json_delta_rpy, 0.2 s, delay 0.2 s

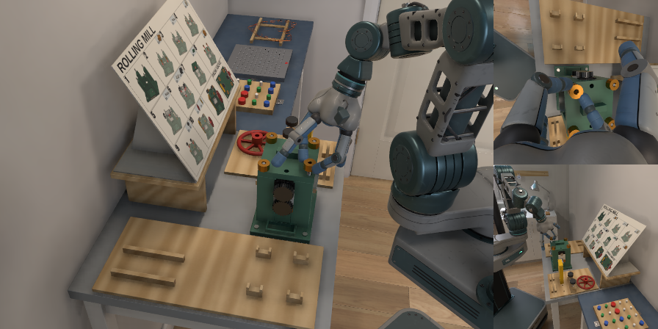R 358 213 189, 5 42 -90, 100 -9 1, 21, tips 0 -20 157, 98 0 156, 0 20 157, -98 0 155. Base. Camera -187 835 849, 60 -49 -63, -63 -77 0

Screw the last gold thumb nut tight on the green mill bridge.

{"arm": {"position": {"x": -0.5, "y": 0.3, "z": -6.7}, "grip": 0.04, "ring": {"ring_x": -0.9, "ring_y": 0.0, "ring_z": -0.8}}}
